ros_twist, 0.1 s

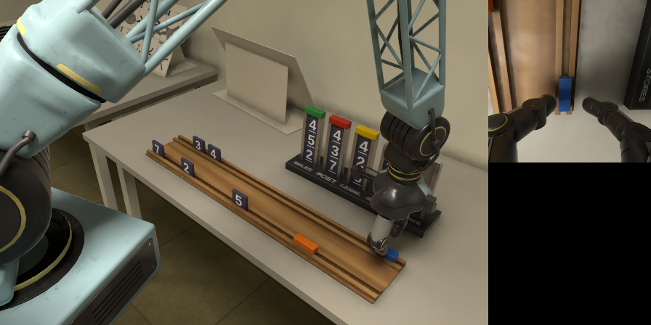R 573 -389 65, 11 -3 -99, 94 -32 11, 34, tips 0 -30 176, 30 123 159, 0 27 178, -30 125 157. Camera -118 -383 678, 74 36 -56, 43 -90 0

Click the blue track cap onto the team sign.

twist: {linear: {x: -0.011, y: -0.001, z: -0.071}, angular: {x: 0.00, y: 0.00, z: 0.00}}
gripper: {position: 0.030}
thumb: {thumb_x: 0.000, thumb_y: 0.014, thumb_z: 0.000}
index: {index_x: 0.000, index_y: 0.000, index_z: 0.000}
middle: {middle_x: 0.000, middle_y: -0.026, middle_z: -0.005}
ring: {ring_x: 0.000, ring_y: 0.000, ring_z: 0.000}
